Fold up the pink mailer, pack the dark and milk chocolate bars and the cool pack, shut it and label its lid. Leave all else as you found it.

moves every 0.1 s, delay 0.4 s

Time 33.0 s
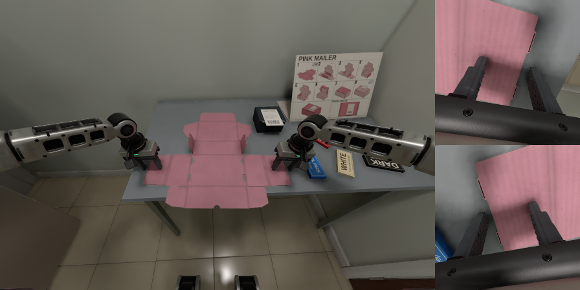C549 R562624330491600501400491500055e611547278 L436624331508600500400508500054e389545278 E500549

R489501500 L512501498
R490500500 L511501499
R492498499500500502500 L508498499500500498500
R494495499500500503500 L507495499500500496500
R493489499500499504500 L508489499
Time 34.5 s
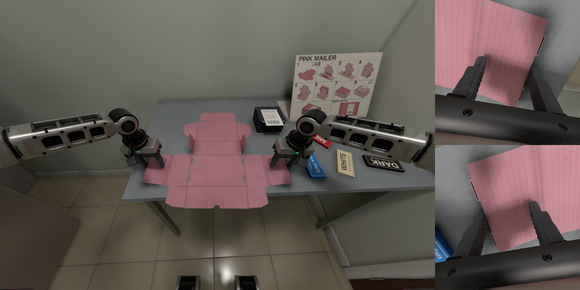C549 R559620330491600500400491501054e611546278 L439620330509600499400508499054e389544278 E500549

R468489499500499501488 L532489499500501499487
R469499499500499498500 L532499499500501502500
R472512500499499496470e481504518 L529511499499502504471e519503518
R481517499499499498500 L520518499499501502500
hold
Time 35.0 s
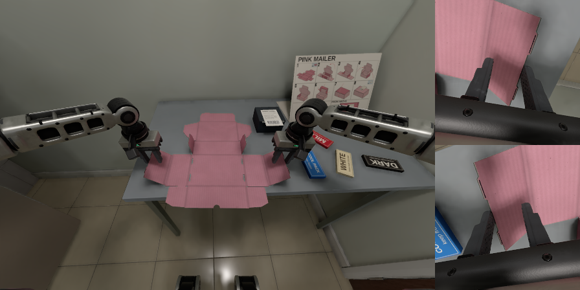C549 R555610331495600501400495501030e609543282 L443610331504600500400504499028e391541282 E500549

R500526499
L495526499498500500500
hold
hold
hold
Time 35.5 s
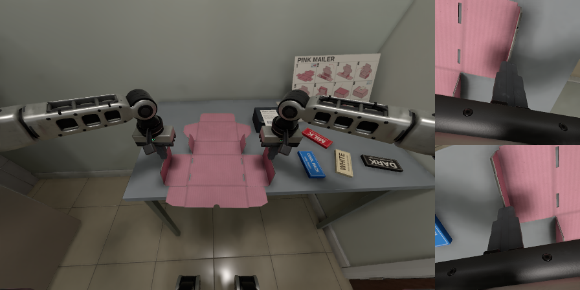C548 R547606332500600502400500500000e603542289 L452606332501600501400501500000e396539289 E500549

R503509499498500499500 L497509499
R503494499498500499540 L496493499498500502540
R511486499499500499540 L488486499499500501540
R520482499501500500540 L480483499501500500540
R516489499501500500515 L484490499501500500515
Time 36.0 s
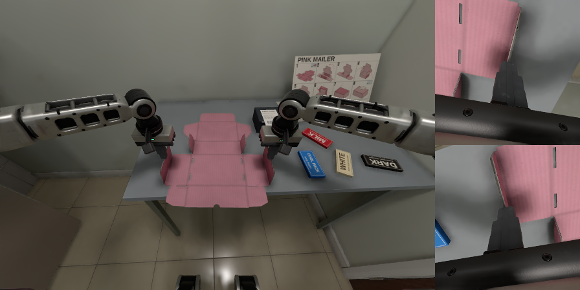C549 R547606331499600501400499500000e604541288 L452606331501600500400501500000e396539287 E500549

R506498500
hold
hold
hold
hold
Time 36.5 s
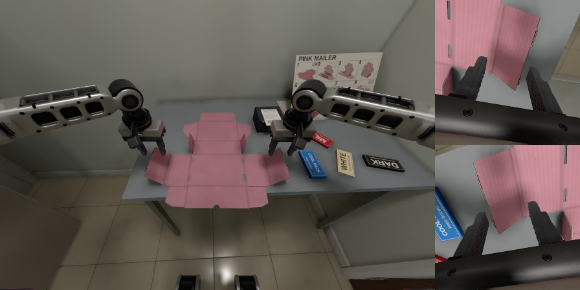C549 R553600330500600500400500500054e608538283 L445600330500600499400500500054e392536283 E500549

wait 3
R500502500
L500500500
hold
hold
R510514499500500504500 L490515500500500497500
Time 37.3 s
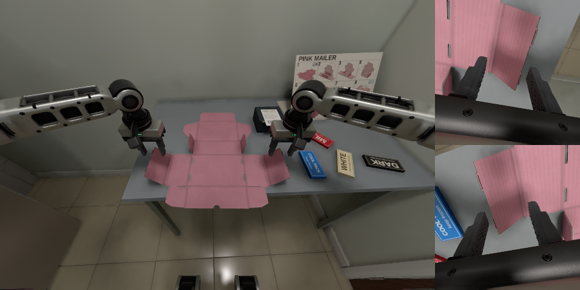C549 R553601330500600500400500500054e608538283 L446600330500600500400500500054e392536283 E500549

R518529499500500507500 L482529500500500493500
R514538500500500508500 L486538500500500492500
R504536500500500507492 L496537500500500492492
R494522500500500505500 L507523500e503508501
R485505500500500501488 L514504500500499499487e506500507
R482494501500500498500 L518493500501500502500
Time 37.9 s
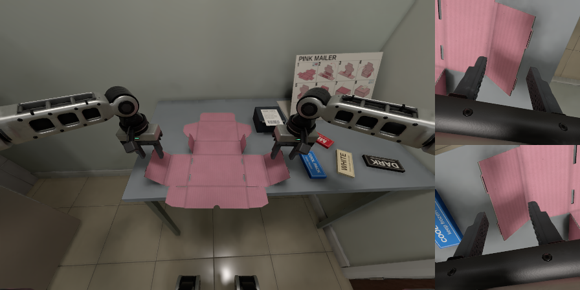C549 R557609330493600500400493500054e611542278 L441608330506600499400506500054e389540279 E500549

R482491500500500496492e489495514 L518491500500500504492
R484491500500500493500 L516492500500500507500
R487494500500500490500 L513494500500500509500
R492497500 L508497500500500507500
hold
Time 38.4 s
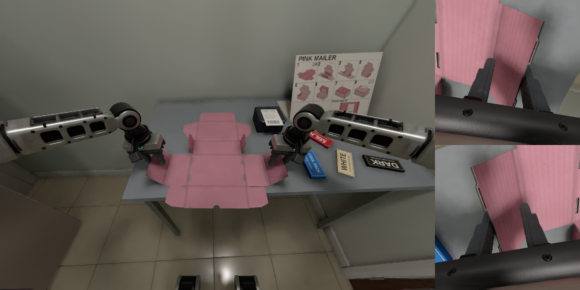C549 R552615330490599500401490500026e608544282 L447614330510600500400510500026e392542282 E500549

hold
R500500500500500500474 L499500500500500500474
hold
hold
hold
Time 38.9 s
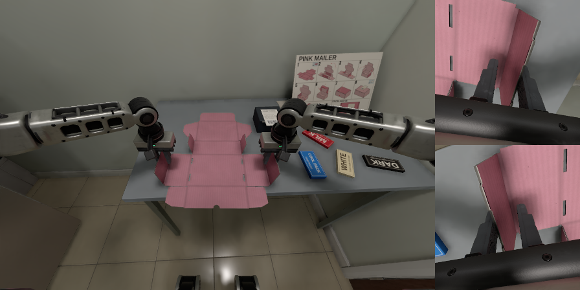C549 R547612330500600500400500500026e604544286 L451612330499600500400499500026e396541286 E500549

hold
hold
R499491500 L502491500
R497480500 L504480500
R491472500 L509472500
R485470500 L515470500
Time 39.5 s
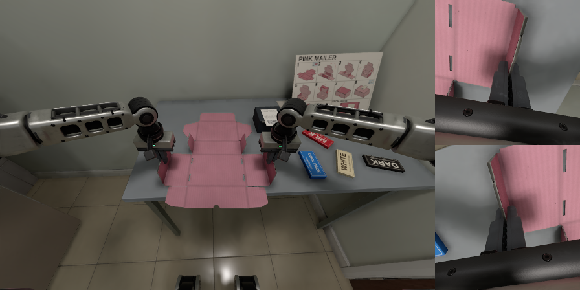C549 R547612330499600500400499500002e604544286 L451612330500600499400500500002e396541286 E500549

R478471500 L522471500
R474475500 L526475500
R471481500 L528481500
R475487501500500501538 L525487500500500499538e514493511
R493496500 L507496500
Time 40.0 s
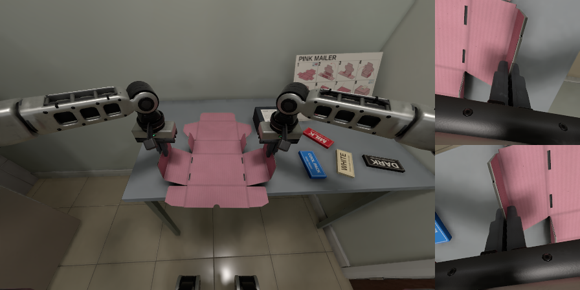C549 R542599330501600500400501500002e602539289 L456599330498600500400498500002e398536289 E500549

R515503499500500501540e512498492 L485503499500500499540
R531504493500500500532e524496483 L469504493500500499523
R535501485 L464502485
R524499472500500501500 L475499472500500499500
R509498461500500502500 L491498461500500498500
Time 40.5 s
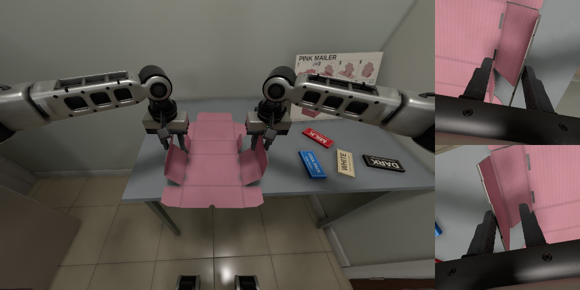C549 R536594329500600500400500501042e598537292 L462593330499600500400499500056e401534292 E500549

R498500457500500502500 L502500457500500498500
R493506458500500502490 L507505458499500498490
R488514462499500502500 L511514462499500498500
R486522468499500502500 L514522467499500498500e499509497
R487531479500500503500 L513531479500500498500e502513500
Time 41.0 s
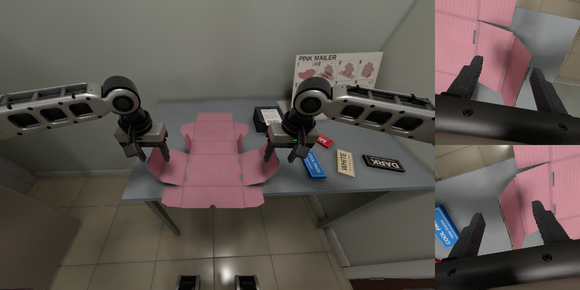C549 R546594314498600501400498500064e611537280 L453593314502600500400502500063e388534279 E500549

R490538490500500503500 L510538490500500498500e506517502
R492542498 L507543498500500497500
R494540502500500502500e494515501 L505541502500500497500
R497526502 L503525502
L501508501
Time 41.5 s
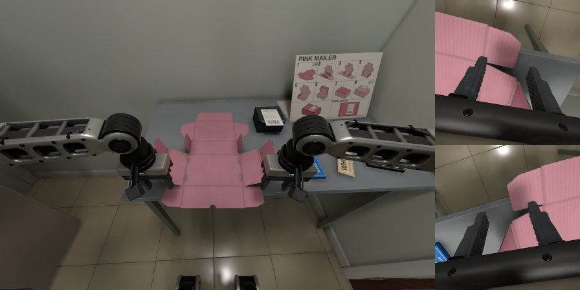C549 R540607299493600500400493500054e612544278 L459607299506600500400506500053e388540278 E500549

hold
hold
hold
hold
R500499500
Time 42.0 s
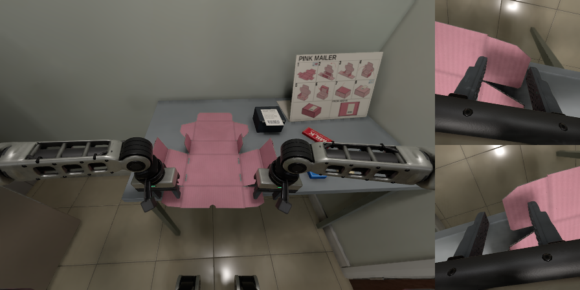C549 R538619300491600500400491500054e610548278 L460618300508600500400508500053e389546277 E500549

hold
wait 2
R493503501 L493503501
R486507502 L488507501
R488511501 L492512501
R494513500 L499513500
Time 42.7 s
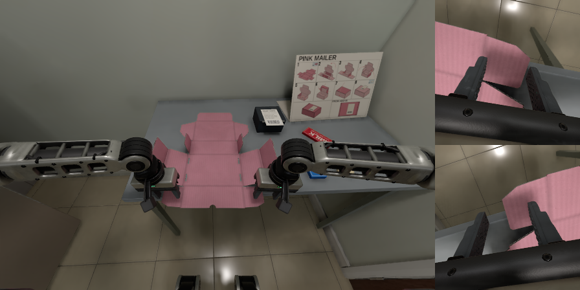C549 R538618300491600500400491501054e610548278 L460618300508600500400508500053e389546277 E500549

R497512499 L503511500
R496508500 L504508500
R492504500 L507504500
R490500500 L511501500
R493497501500500501500 L510498500500500498500
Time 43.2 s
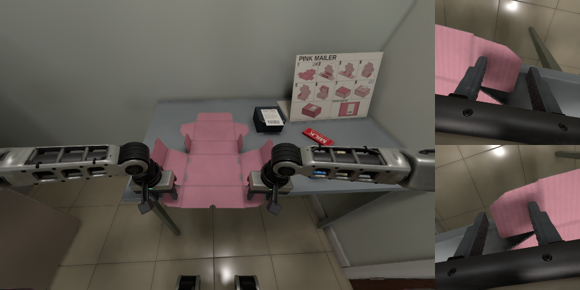C549 R533624300492600500400492500054e606552281 L457623300508600500400508500053e388547276 E500549

R495492501500500503500 L509493500500500496500
R491481500500499504500 L510482499500501495500
R489474499500499505500 L511474499500501495500
R499483499 L501483500
R511499499 L489499500500500496500
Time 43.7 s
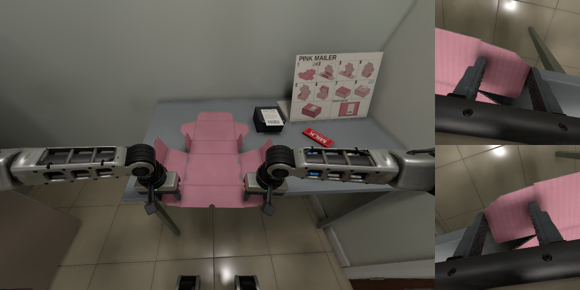C549 R531623300492600500400492501056e604553282 L459623300508600500400508499055e390548277 E500549

R514515500500500502500 L486515499e491498489
R507523500 L493523500
R495518501e494506503 L505517501
R486506500 L514506500
R489497500 L513498500
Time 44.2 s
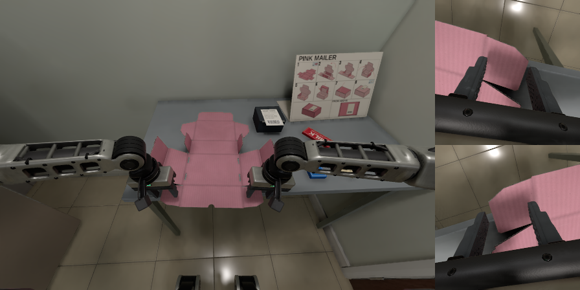C549 R534619300487599500401487500054e608551279 L457620300513599500401513500053e386545274 E500549

R494493500 L508494500
R490481500500500503500 L512482500500501497500
R483472500500500505500 L517472500500501495500
R477471500501499506500 L524471500501500494500
R473477499502499506491 L529477500502500493491
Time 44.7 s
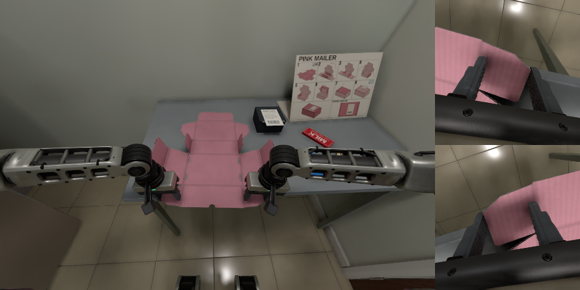C549 R531623300488599500401488500055e605553281 L460623300511599500401511499055e389547276 E500549

R473484500502500506500 L528484500502500494500
R473490500502500506487 L527489499502500494484
R474497500503500507500 L526497499502500492500
R475503500503500509493e493506503 L525503500503501491493
R478511500502499510500e496510498 L521511500503501491500
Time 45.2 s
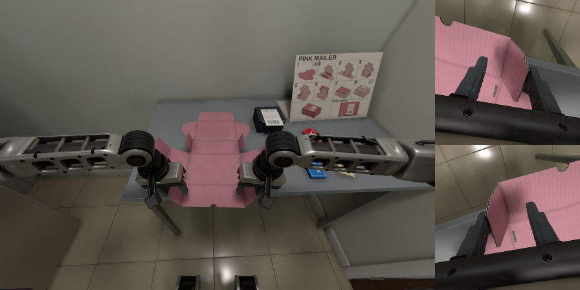C549 R520610300480598502402480500047e602551285 L471611300519598502402519500046e392545280 E500549

R483519500502499509500e498514494 L517519500502500491500
R488524500502500508500 L512525500501500491500
R494523500501500506500 L507523500501501493500
R503502500504500498500 L497501500505500501500
R512480500509501491500 L488478500509499510500e499487506
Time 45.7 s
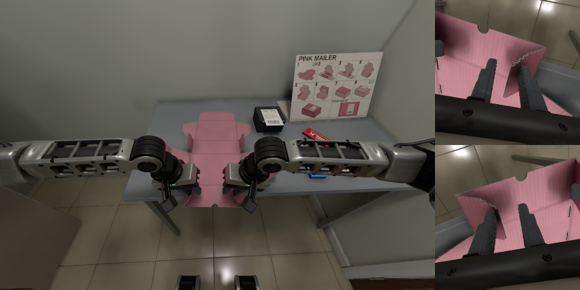C549 R508614300465594506406466498030e598556286 L483614300534594506406534502029e395551281 E500549

R521478500512502487500 L481466502512498513500
R528490499513503486500 L476466505513497513500
R527500499513504486500 L478475514514496510500
R522506498513504486500 L482485523516497507500
R515511496513504486500 L485490528516497505500
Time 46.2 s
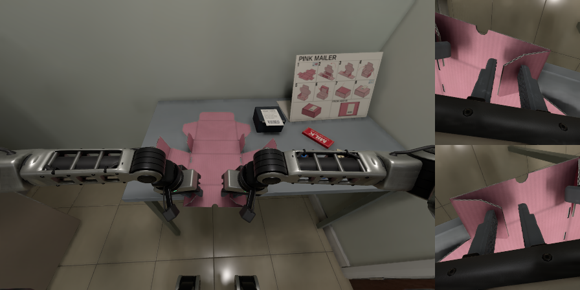C549 R511613300472594517404472495030e599556285 L480611300528595517404527505029e394550281 E500549

R508512494513505488500 L487492529516497505514
R503509497513503493500e484512504 L491496530517497505500e504501504
R501505502512501497500 L496500531517497505500e508504507
R501504504511500499500 L499502533517497505500
R500504503510500500470 L500504532516497505500
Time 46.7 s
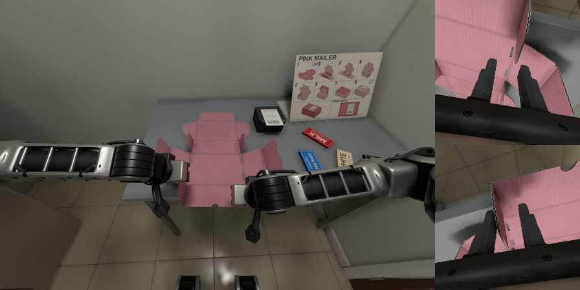C549 R521616298497591542400497499030e594561285 L470602312513588545401513505031e392546280 E500549

R500502502507500500500 L500504532516497504500
L500503530516497504500
L500501518510498503500
L501500506
hold
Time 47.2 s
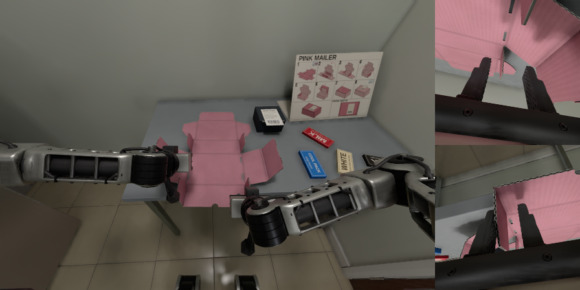C549 R522618300500581559400500500003e591564285 L469603330503571570400502501043e397550284 E500549

L500500500
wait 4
R500501500
hold
hold
R500498502492500500500 L500501501
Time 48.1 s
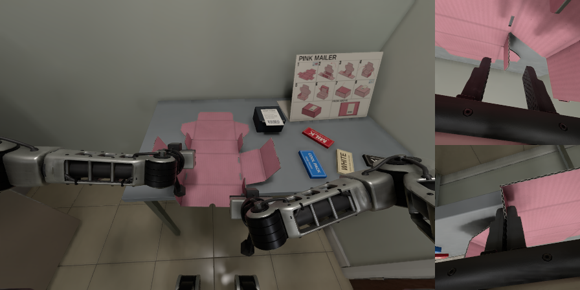C549 R522618300500581559400500500002e591564285 L469603334500565576400500500043e400552285 E500549

R500495504484500500500 L500501503
R500494505480500500500 L500501503
R500494506480500500500e505482507 L500501503e500496502
R500495506480500500500e503484507 L500501503
R500495507480500500500e501488506 L500501504
R501496507480500500500e499490506 L500502503
R500496508480501500500 L500501503
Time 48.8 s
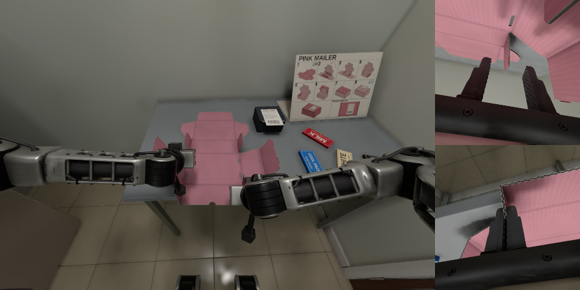C549 R522616302500593536400500500002e593558288 L469604335500565576400500500043e400552285 E500549

R500497508479501500500 L500501503
R500498508479500500500 L500501503
R501499508479500500500 L500501503
R501500508480500500500 L500501503
R501501508480500500500 L500501503
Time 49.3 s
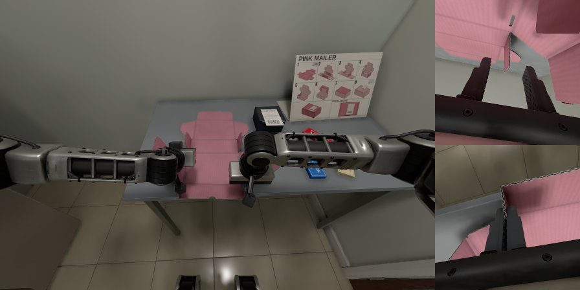C549 R522612306500600501400500500002e592553291 L469604337499565576400500500043e400552286 E500549

R500502509480500500500 L500501504
R500503509480500500500 L500501504
R500505509481500500500 L501501503
R501507508481500499500 L501501503
R501509508482500499500 L500501503
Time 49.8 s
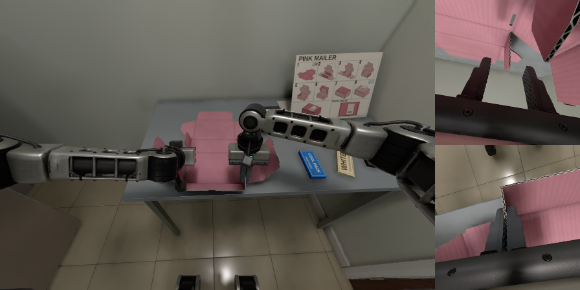C549 R522610311499593464400499501002e585552295 L469605339500565576400500500043e400552286 E500549

R501511508485500499500 L500502503
R501513508489500500500 L500503503
R501515509495500500500 L500508503
R501517509 L500514502
R501516506 L500521501
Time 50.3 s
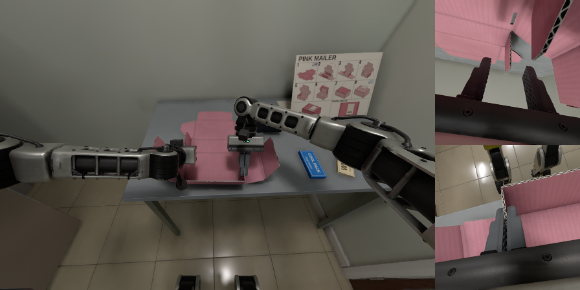C549 R522610316499575434400500501002e569554300 L469605340499565576400500500043e401552286 E500549

L500525501e504510498
L500524500e504508499
L500519500
L499515499
L499514498500500500500
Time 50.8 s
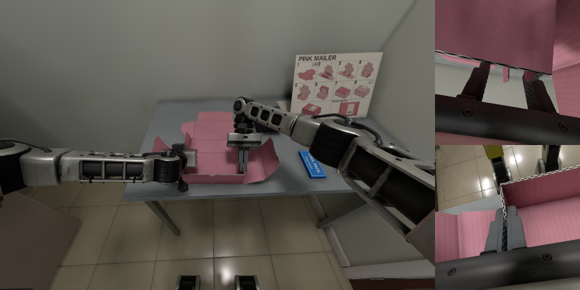C549 R522612320499570429400499501003e561554301 L469614341499565576400500500043e402556285 E500549

hold
hold
R500501501500500500500
hold
hold
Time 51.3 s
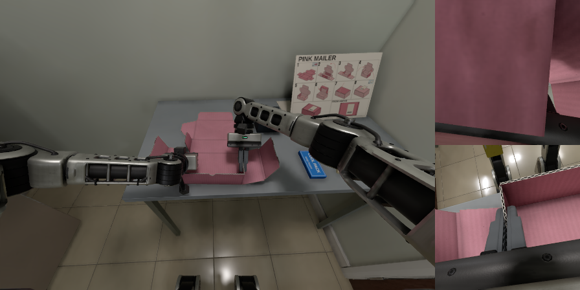C549 R522612320499571430400499501002e561554301 L470616341500566575400500500043e403556286 E500549

hold
R500501501500500500534
hold
hold
hold
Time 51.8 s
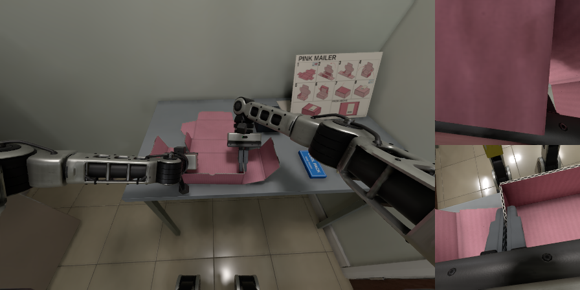C549 R522612320499571429400499501002e560554301 L470616341500567575400500501043e403556286 E500549

R500500501501500500500
R500503511508499499500
R500506525515499499500
R500504534518500499500
R499501536518501500500
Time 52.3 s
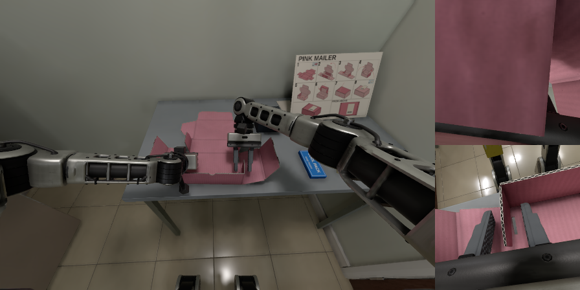C549 R522612320499571430400499501036e561554301 L470616341500567575400500500043e403556286 E500549

R499501537518501500500
R500502537518500500500
R500504537518500500500
R500506537518500499500
R500507537519500499500e499494502
